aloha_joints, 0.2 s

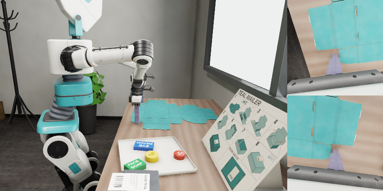R joints 101 31 -125 116 85 -60 105, 372 -135 792, 0 0 -100, -37 -93 0, 0. L joints 85 41 -103 79 90 -73 16, 533 270 792, 0 0 -100, -37 -93 0, 0. Torso joints 340. Base. Camera 57 -1207 1249, 30 92 -26, 95 -31 1
[1.486, 0.721, -1.806, 1.374, 1.565, -1.272, 0.284, 0.00, 1.757, 0.547, -2.182, 2.021, 1.492, -1.040, 1.828, 0.00, 0.340, 0.000, 0.000, 0.000]

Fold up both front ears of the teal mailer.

[1.488, 0.719, -1.805, 1.394, 1.560, -1.275, 0.304, 0.00, 1.752, 0.526, -2.170, 2.006, 1.498, -1.042, 1.833, 0.00, 0.340, 0.000, 0.000, 0.000]
